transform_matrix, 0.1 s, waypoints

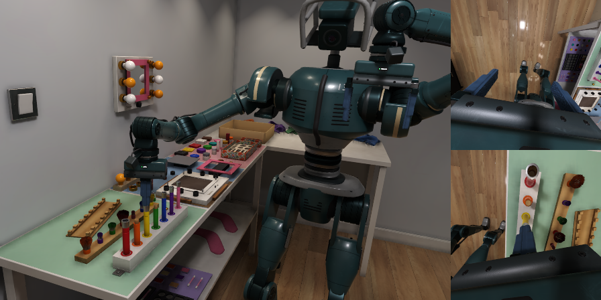R 498 -368 146, 6 3 -100, 49 -87 0, 0. L 376 175 439, 0 0 -100, 0 -100 0, 110. Base. Camera 1166 226 556, -85 -45 -27, -48 88 5
right matrix: 0.869 0.491 0.060 0.498 0.490 -0.871 0.034 -0.368 0.069 0.000 -0.998 0.146; gripper: 0.000
left matrix: 1.000 0.001 0.004 0.376 0.001 -1.000 -0.002 0.175 0.004 0.002 -1.000 0.439; gripper: 0.110
base: 0.000 0.000 0.000

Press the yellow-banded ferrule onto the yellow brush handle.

right matrix: 0.869 0.492 0.051 0.498 0.491 -0.870 0.043 -0.367 0.065 -0.013 -0.998 0.127
left matrix: 1.000 0.001 0.000 0.379 0.001 -1.000 0.000 0.173 0.000 0.000 -1.000 0.438
base: 0.001 0.000 0.000
